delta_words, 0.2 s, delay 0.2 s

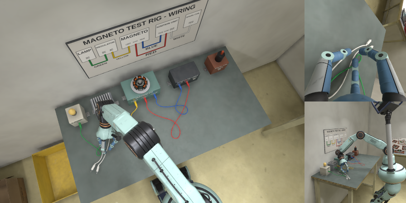R -237 1137 116, -9 71 -69, -91 -34 -24, 23, tips 0 -20 146, 17 9 147, -17 10 147. Base. Camera 2003, 1 95 32, 100 -1 0

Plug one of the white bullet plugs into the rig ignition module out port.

R right 1 down 9 near 4 cw 1 open 1t500501500i500500500m500500500 B500500500
